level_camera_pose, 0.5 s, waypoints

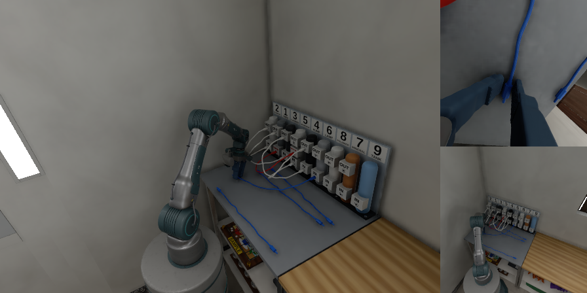R -23 852 1186, -21 95 -21, -68 -30 -67, 21. Base. Camera 867, -6 48 88, 99 13 0
R494713546479595479432470433021 B500500500

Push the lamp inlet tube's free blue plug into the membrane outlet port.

R494713546479595479432470433016
